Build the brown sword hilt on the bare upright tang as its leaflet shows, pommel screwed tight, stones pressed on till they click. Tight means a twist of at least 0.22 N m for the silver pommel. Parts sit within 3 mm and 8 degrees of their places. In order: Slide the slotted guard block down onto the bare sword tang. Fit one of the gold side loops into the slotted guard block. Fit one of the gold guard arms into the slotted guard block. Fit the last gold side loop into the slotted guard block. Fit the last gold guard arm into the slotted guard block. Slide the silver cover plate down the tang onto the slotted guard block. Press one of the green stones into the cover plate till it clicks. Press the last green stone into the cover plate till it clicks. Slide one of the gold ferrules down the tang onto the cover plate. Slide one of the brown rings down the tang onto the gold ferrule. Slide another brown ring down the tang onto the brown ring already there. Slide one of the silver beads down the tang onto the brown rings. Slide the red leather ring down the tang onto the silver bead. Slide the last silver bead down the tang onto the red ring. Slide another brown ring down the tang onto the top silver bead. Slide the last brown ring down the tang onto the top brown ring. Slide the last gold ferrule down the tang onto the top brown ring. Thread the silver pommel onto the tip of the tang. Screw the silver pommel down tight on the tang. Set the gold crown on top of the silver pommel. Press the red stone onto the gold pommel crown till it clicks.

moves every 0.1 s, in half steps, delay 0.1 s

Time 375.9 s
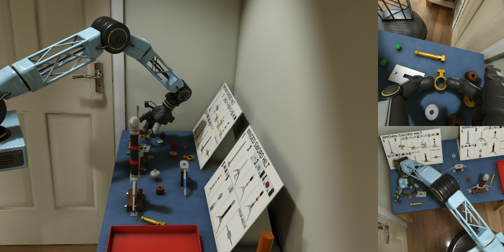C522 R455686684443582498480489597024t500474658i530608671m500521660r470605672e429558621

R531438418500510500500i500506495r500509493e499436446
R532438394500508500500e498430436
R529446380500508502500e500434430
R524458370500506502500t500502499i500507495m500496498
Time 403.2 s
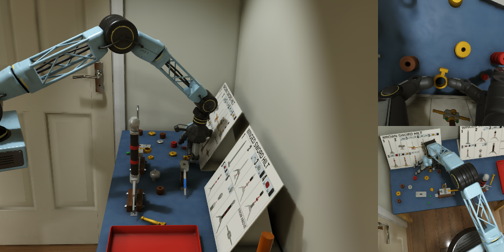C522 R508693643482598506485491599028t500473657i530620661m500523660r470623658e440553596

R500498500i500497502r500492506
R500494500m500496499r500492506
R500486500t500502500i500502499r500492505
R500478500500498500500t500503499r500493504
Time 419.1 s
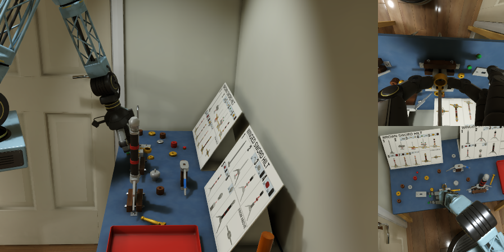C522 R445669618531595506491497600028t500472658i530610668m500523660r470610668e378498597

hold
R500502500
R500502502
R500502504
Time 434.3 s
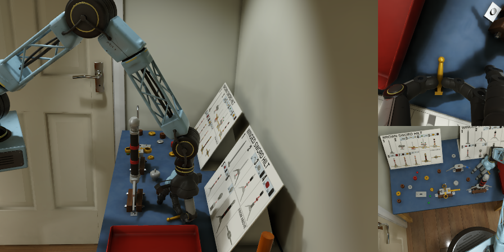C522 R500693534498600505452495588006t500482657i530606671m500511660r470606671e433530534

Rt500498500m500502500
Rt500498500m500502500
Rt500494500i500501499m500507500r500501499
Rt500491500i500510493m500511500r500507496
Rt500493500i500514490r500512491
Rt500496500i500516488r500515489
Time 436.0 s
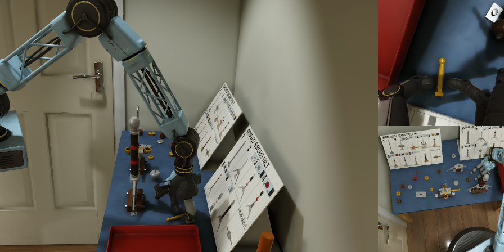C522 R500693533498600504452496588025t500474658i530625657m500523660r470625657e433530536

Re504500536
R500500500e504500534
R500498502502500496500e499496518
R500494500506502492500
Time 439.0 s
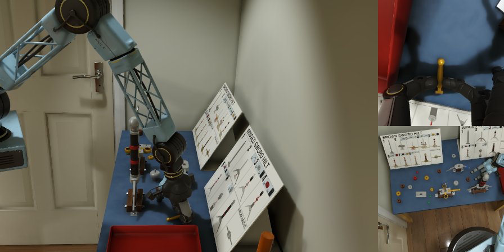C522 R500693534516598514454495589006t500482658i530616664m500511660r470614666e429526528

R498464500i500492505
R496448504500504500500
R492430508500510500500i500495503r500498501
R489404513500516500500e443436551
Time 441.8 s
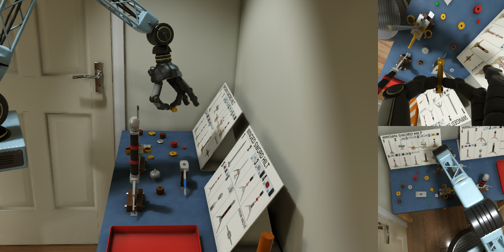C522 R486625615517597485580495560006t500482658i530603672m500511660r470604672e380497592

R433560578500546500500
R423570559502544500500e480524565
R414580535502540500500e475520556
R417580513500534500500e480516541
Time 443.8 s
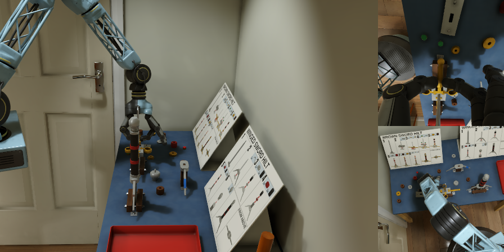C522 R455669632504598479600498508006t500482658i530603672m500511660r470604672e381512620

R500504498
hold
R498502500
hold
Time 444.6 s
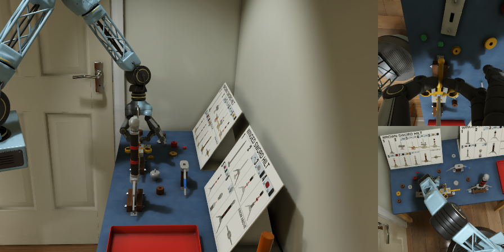C522 R455670632504598479600497508006t500482657i530603672m500511660r470604672e382513621

hold
R498502500t500503499i500499500m500496498r500499501
Ri500496502m500497499r500496502
R498504498t500502501i500522485m500500502r500521485
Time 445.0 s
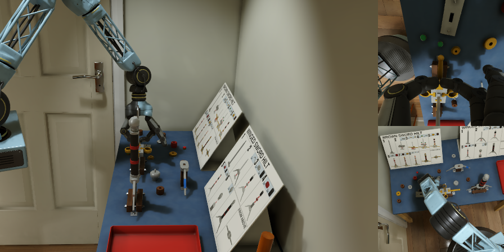C522 R455671632504598479600497508000t500485656i530603672m500507658r470604672e382513621

R500504498t500504502m500500503
Rm500500502
Rt500505501
Rt500501499m500499499
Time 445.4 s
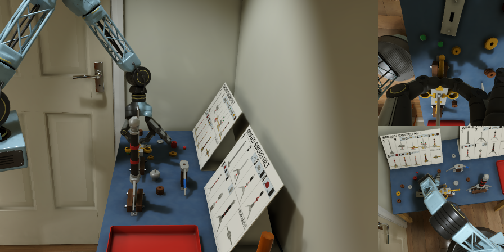C522 R455671632504598479600497508000t500487658i530624658m500508660r470624658e382514621

R500502500t500502498i500497503m500496498r500498502
Ri500493506m500495497r500494505
R500498500t500501498i500494505m500497498r500495504
R500498500t500495500i500499501m500505500r500499501
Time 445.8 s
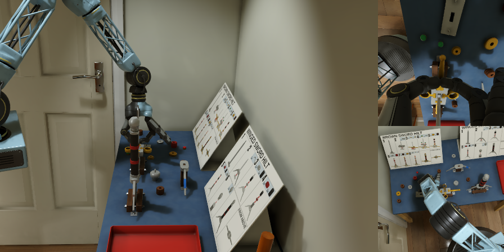C522 R455671632504598479600497508000t500487658i530620661m500507659r470621660e382514621

Rt500489502i500504496m500514501r500504496
Rt500488501i500506495m500516501r500505495
hold
Ri500505496r500505496
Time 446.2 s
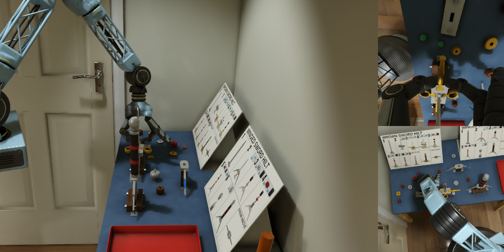C522 R455671632504598479600497508018t500478659i530621660m500519660r470620661e382513621

Ri500502498r500505496
Ri500501499
Rt500499500r500503497
Ri500503497
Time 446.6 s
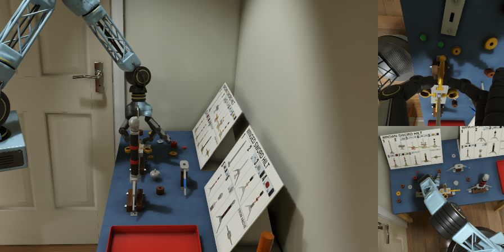C522 R455671632504598479600497508025t500475658i530623659m500523660r470624658e382513621

hold
hold
R500492508t500497500m500503500
R499486516t500494500m500507500
R499486524496502498500t500490500m500510500
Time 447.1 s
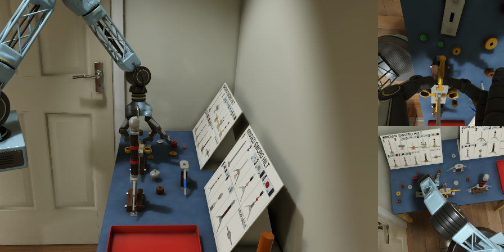C522 R455671632504598479600498508026t500474658i530623659m500523660r470624657e382513621

R500490530490504497500t500489502m500511502
R503500548480508495500t500492502
R504512566471512492500m500504502e477564586
R505530578465514490500e497586590
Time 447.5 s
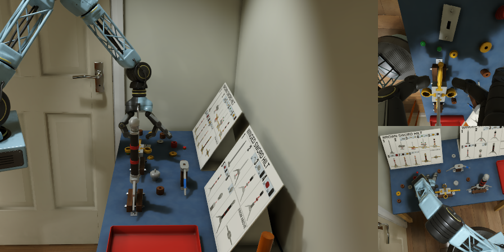C522 R455668639505596472600496505048t500464659i530623659m500535662r470625657e378517628

R505542580461512490500e519600585
R510550570463512492500e525608579
R511552557470510496500
R508544540480506497500
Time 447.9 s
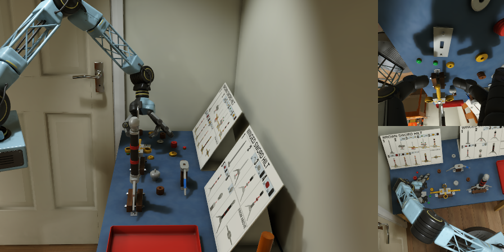C522 R456675654507585448599490497051t500462660i530623659m500536662r470625657e380536645

R507532524488502497500
R503516510494502498500
hold
R502500500
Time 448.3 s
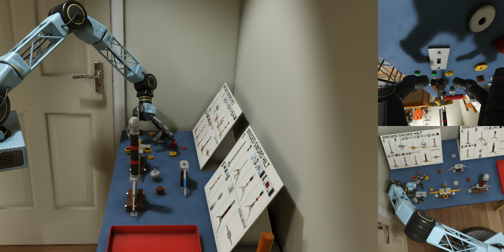C522 R458682660507579439599488495051t500462660i530623659m500536662r470625657e382550653

hold
hold
hold
R500514500
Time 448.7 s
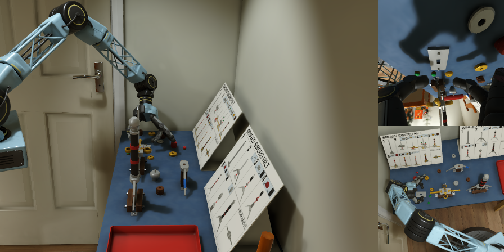C522 R458682660506579439599488494051t500462660i530623659m500536662r470625657e382550653

R500528500
R500536500500498500500
R500532500
R500526500
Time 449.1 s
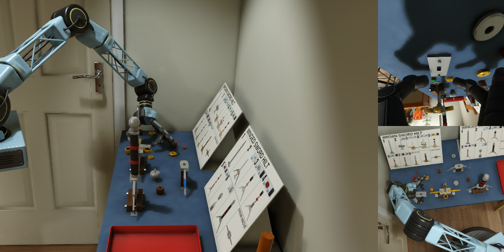C522 R458688660507579439599488495051t500462660i530623659m500536662r470625657e383553655

R500522500
R500514500
R500510500
Rt500500499
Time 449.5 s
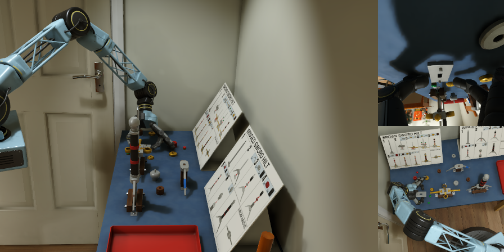C522 R458691660506579439599488495050t500462659i530623659m500536662r470625657e384556656

Rt500500501
Rt500500501
Rt500499502
Rt500501500i500502498m500498498
Rt500505500m500495498
Rm500495498
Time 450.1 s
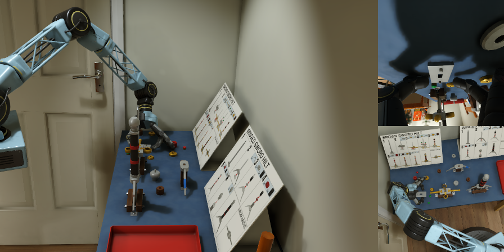C522 R458692660506579439599489496049t500463658i530622659m500535662r470625657e384556655

Rt500504500m500496499
Rm500496499
Rt500503500m500495499
Rt500506501m500495500
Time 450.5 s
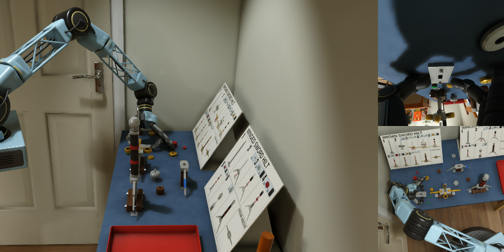C522 R458692660506579439599489495040t500466657i530622660m500530660r470625657e384556656

Rm500495500
Rm500495500
Rt500499500m500498499
Rt500501499i500501499m500495497r500497503
Rt500502498i500496503m500492496r500493506
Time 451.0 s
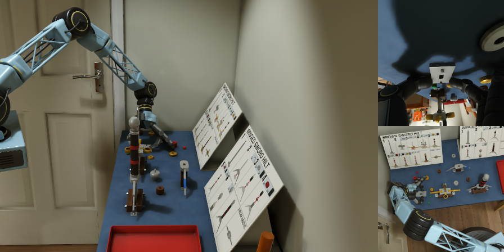C522 R458692660506579439599489495034t500470658i530622660m500527661r470625657e384556656

Rt500503499i500493506m500493497
Rt500504499i500491507m500492497r500492506
Ri500491507r500492506
R500498498i500491506r500492506
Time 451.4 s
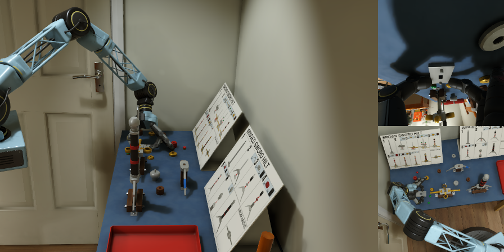C522 R458692660507579440599488495034t500469657i530618663m500526660r470618663e384556656

R500490498i500491506r500492505
R498478498t500505499r500492505
R498464498i500492505r500492505
R500440494t500504499i500492505m500494498r500492505
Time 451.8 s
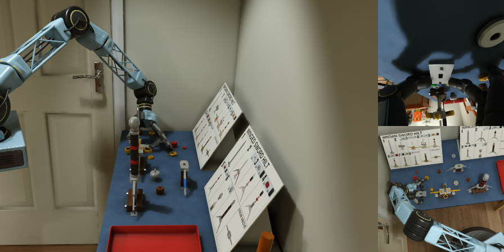C522 R458690660507579439599487495034t500469657i530610668m500526660r470608669e383554655

R501416488t500503499m500496499
R501396482500498500500t500502499i500498501m500497499r500499500e488422459
R499384476i500502498r500504497e493412444
R498376472500496502500t500503499m500496498e490408436
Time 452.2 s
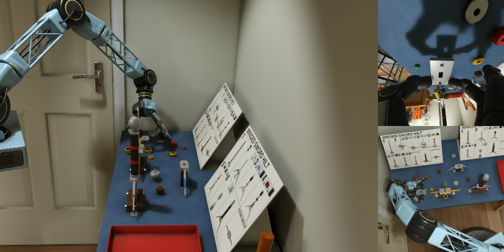C522 R458677659507579440599488495034t500469658i530603673m500526660r470601674e380542650

R498368464i500501499m500495498r500503498e480412435
R498366458498496502500t500504499i500498501r500498501
R499366450498496500500i500495503m500494498r500495503
R498374438498494500500t500505498i500493504m500493497r500493504
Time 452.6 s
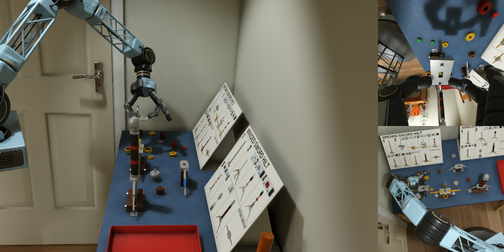C522 R457647651509580440599488499034t500469658i530605671m500526660r470605671e376523636

R495380424498494502500i500493504r500493503
R495402410498494502500i500494503m500492497r500495502
R496428402498494500500r500496502
R498460402498494500500
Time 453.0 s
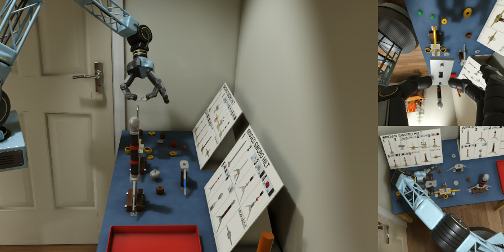C522 R457622636511580441599489503034t500469658i530597675m500526660r470597675e369506618

R499484408498496500500
R498502428496496502500i500499500m500493497
R499510454
R501508478498498500500
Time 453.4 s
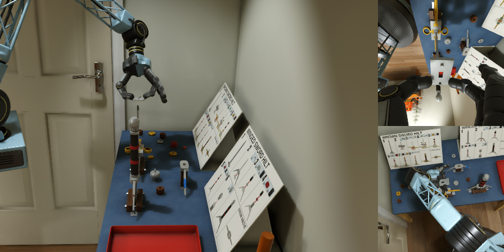C522 R456617617513580441599489507034t500469658i530595676m500526660r470595676e365498606

R499504490t500504499i500501499m500495499r500501499
Rt500503499i500506497m500496499r500506497
R500500500i500510495r500510495
Ri500511495r500511495
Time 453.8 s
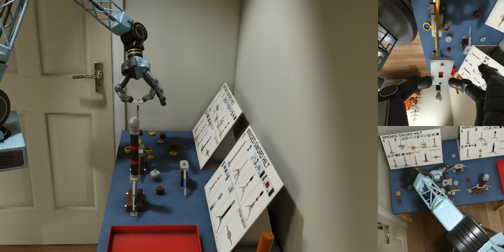C522 R456619614514579441599489508033t500469658i530596675m500526661r470596676e365497605

Ri500509496r500508495
hold
R500496500i500503498r500503498
R500492500
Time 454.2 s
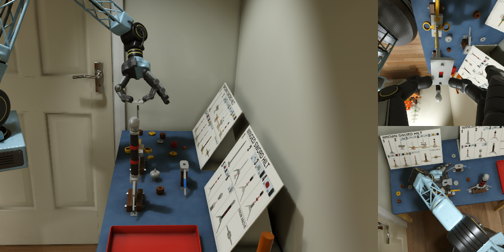C522 R456619614514579440599489508033t500469658i530608670m500526661r470606670e365498605

R500488500
R500484500
R500474500
R500470500
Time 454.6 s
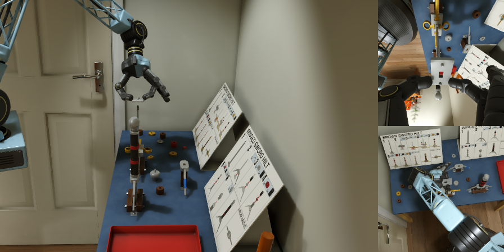C522 R456616614514579440599489508033t500469658i530609669m500526661r470609669e364497604

R500476500
R500486500
R500494500
hold
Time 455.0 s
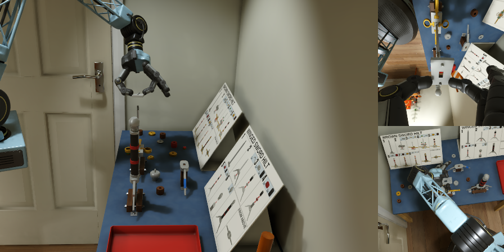C522 R456611614514579441599489508033t500469658i530609669m500526661r470609669e363495602

hold
R500494500
R500486500
R500480500
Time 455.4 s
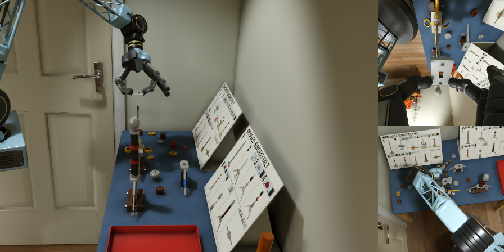C522 R456610614513579440599489508033t500469658i530609669m500526661r470609669e363495602

R500482502
R501496514
R500514530
R499538550500502498500
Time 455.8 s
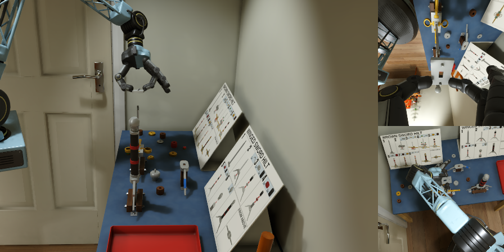C522 R456608616514579441599489508033t500469658i530609669m500526661r470609669e362495601

R498556566500504498500
R497576582500504498500
R493592589500504500500
R489602587500504500500m500495498e533562578
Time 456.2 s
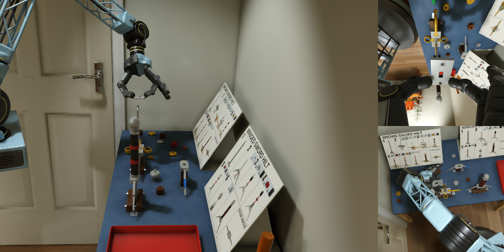C522 R455621631513579440599488505033t500469658i530609669m500526661r470609669e366502613

R487606581502506498500t500504499i500498501r500498501
R484612573502506498500t500504498i500495503m500494497r500495503
R480616567502506498500i500492504m500493497r500493504
R477618559502506498500t500505498i500492505m500492497r500492505
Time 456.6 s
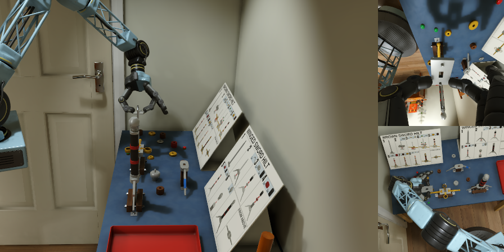C522 R452644647511578439599487501033t500469658i530606670m500526661r470606670e373517630

R479618551502506498500i500492504r500492504
R479618545502506500500i500494503r500494503e529572550
R478612539502506500500i500495502e529568542
R484592529r500497501
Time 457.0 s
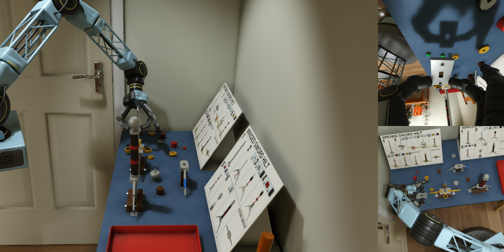C522 R448669658508578438599487497033t500469658i530597675m500526661r470598675e377533644

R485574523504502498500
R493558514504502498500
R496548504
R500540500
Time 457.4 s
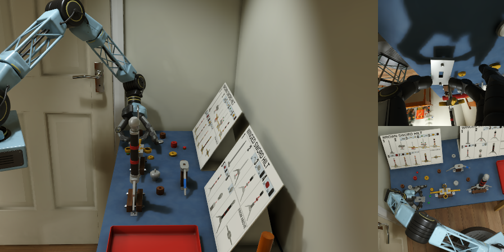C522 R446684662508578439599486494033t500469658i530596675m500526661r470595676e380545651

R500532500t500504498m500494497
R500524500t500503499i500504498m500496499r500505498
R500516500i500508496r500509496
Ri500508496m500495498r500510495
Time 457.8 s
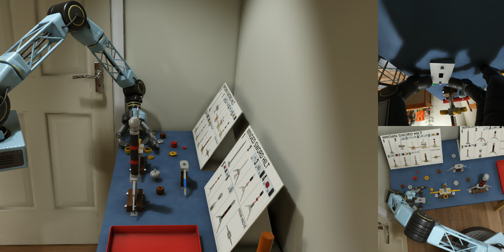C522 R445690662509579439599485494033t500470658i530599674m500526661r470597675e381549653

Ri500504498m500494497r500506497
Rt500504498i500499501r500500499
Ri500495503m500493497r500496502
Rt500503499m500494498
Rt500501499i500499501m500498499r500501500
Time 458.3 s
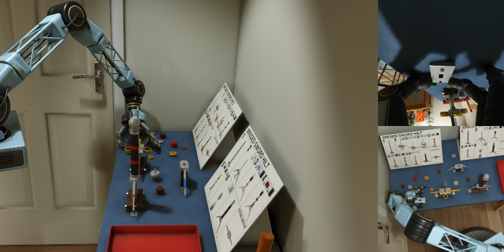C522 R446691662509579439599484494033t500470658i530605671m500526661r470602673e381549654

Rt500499500i500501499m500501500r500503499
hold
Rt500498500m500502500
Rm500502500
Rt500496500i500499501m500504500
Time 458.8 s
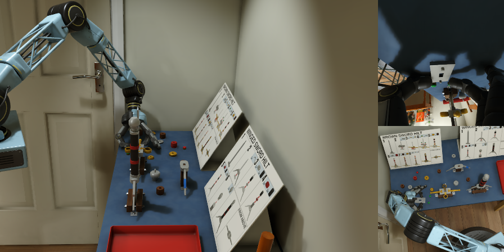C522 R446691662509579439599485494036t500469658i530606670m500527661r470604672e381549654

Rt500494502i500505497m500507500r500507496
Rt500493503i500511493m500508502r500513491
Rt500496502r500514490
Ri500514489m500503501r500512491
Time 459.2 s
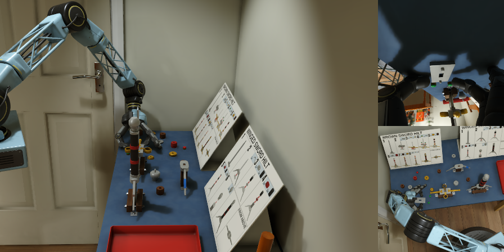C522 R446691662508579439599485494047t500464659i530613666m500534662r470612667e381550654

Rt500498500r500509493
Rt500497501i500507494r500506495
Ri500503498
hold
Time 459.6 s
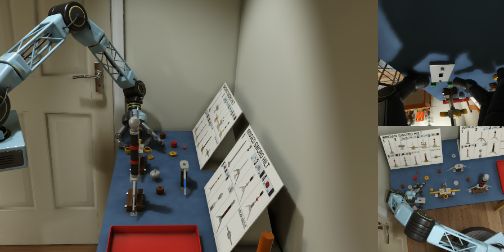C522 R446691662508579439599486494050t500463660i530624657m500536662r470623658e382550653

Rr500502498
hold
hold
R500500506504500502500t500497501
R503498514510502503500
